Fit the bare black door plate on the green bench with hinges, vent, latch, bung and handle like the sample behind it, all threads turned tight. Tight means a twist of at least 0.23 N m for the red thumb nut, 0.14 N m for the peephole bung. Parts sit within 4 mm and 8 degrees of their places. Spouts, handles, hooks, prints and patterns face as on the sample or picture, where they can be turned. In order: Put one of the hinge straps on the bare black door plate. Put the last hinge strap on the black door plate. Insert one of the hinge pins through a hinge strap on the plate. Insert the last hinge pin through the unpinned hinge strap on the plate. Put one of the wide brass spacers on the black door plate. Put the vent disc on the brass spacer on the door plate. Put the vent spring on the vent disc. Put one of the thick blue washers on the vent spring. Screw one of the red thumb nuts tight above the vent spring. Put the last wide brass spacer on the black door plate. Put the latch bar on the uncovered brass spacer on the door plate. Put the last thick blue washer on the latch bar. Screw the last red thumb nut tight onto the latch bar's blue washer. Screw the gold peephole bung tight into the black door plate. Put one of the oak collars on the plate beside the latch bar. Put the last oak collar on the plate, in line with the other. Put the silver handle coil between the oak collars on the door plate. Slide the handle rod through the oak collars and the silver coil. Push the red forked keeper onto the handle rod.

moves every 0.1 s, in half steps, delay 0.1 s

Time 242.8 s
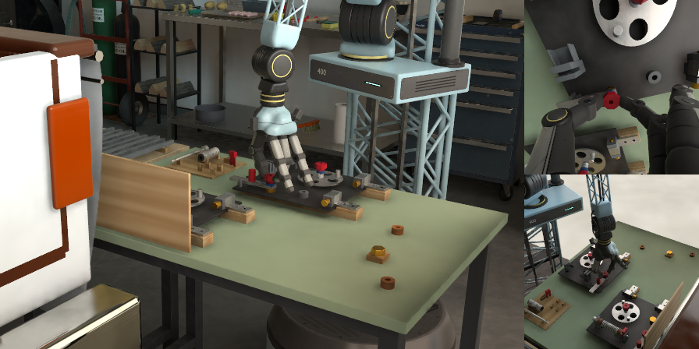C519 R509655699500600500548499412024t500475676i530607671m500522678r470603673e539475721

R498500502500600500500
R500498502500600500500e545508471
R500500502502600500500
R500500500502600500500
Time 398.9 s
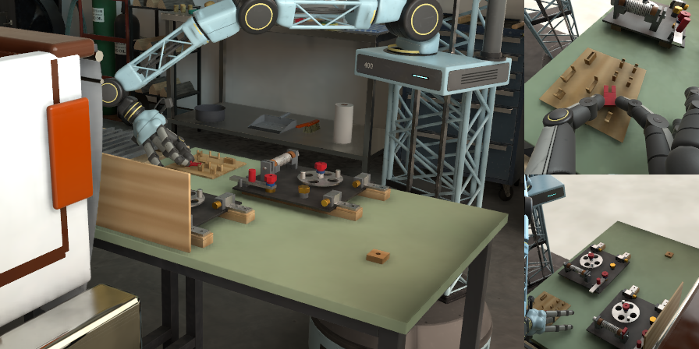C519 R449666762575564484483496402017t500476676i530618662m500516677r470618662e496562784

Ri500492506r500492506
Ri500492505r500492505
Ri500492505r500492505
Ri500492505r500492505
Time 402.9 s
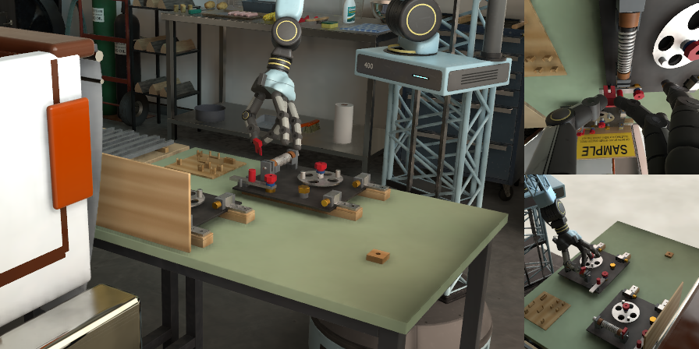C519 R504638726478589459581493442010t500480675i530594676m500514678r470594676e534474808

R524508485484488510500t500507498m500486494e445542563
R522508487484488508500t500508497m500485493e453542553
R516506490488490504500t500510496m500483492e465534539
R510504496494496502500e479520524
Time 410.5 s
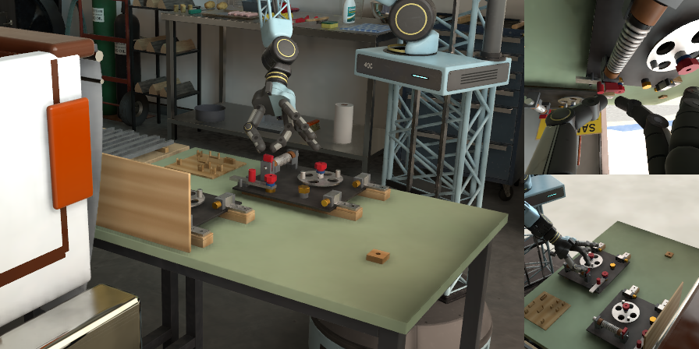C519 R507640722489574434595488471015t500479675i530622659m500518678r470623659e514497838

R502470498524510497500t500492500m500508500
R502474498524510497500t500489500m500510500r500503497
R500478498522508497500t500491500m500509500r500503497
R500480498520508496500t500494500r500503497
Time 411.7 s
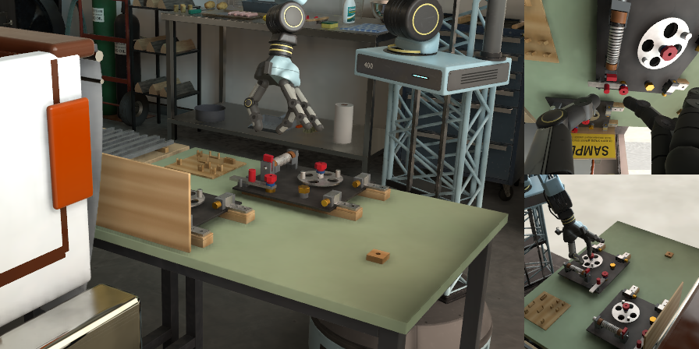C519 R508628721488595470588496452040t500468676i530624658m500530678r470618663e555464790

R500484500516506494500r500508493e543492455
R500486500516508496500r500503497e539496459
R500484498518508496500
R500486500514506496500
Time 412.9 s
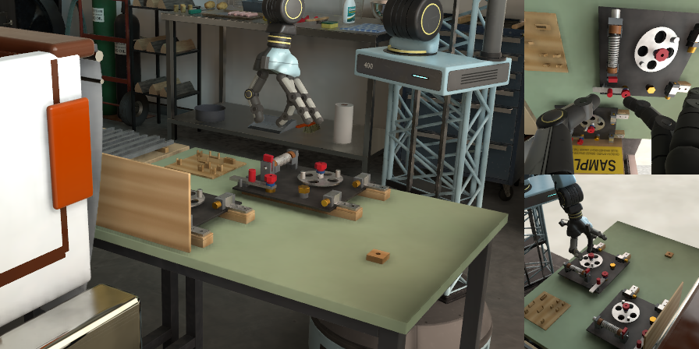C519 R508624721491598485584500446040t500468676i530624658m500530678r470624657e565462780

hold
hold
hold
hold
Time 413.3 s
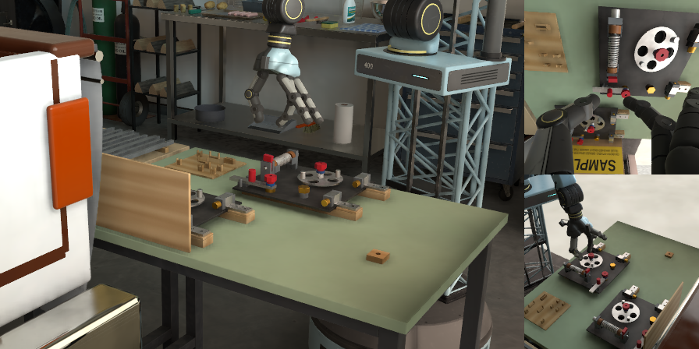C519 R508624722491598485584500446040t500468676i530624658m500530678r470624657e565462780

done
